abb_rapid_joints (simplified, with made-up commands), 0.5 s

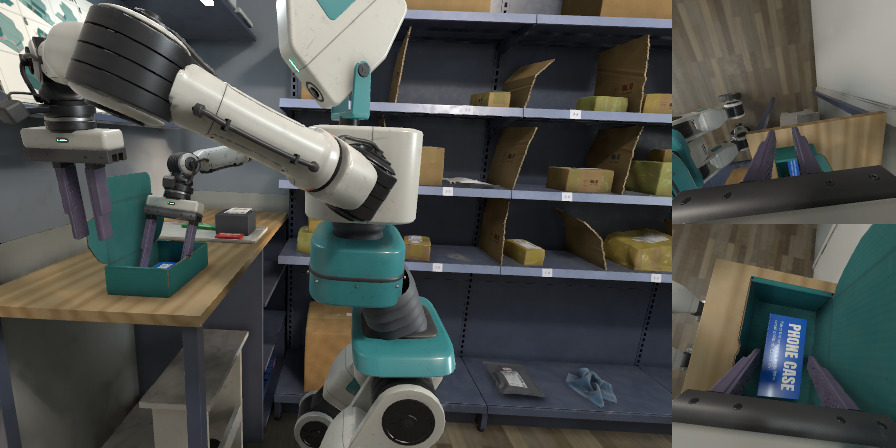R joints 99 32 -104 93 -76 61 -34, 510 -57 30, 8 34 -94, 100 0 9, 86. L joints 119 42 -105 89 116 -91 -45, 486 207 181, 0 -12 -99, 100 0 0, 30. Torso joints 310. Base. Camera 60 782 339, 3 -98 -21, -100 -4 4
T_ROB_R: MoveAbsJ [98.7,32.2,-104.1,92.8,-76.0,60.7,-34.2], v10, fine, tool0;
T_ROB_R: g_MoveTo 85.9;
T_ROB_L: MoveAbsJ [119.4,42.5,-104.6,89.1,116.3,-91.1,-44.5], v10, fine, tool0;
T_ROB_L: g_MoveTo 29.9;
Set_torso [309.9];
Set_base [0.0,0.0,0.0];

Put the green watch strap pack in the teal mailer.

T_ROB_R: MoveAbsJ [104.6,35.8,-101.2,95.8,-72.9,66.8,-29.7], v150, fine, tool0;
T_ROB_L: MoveAbsJ [119.4,42.4,-104.6,89.1,116.3,-91.2,-44.5], v10, fine, tool0;
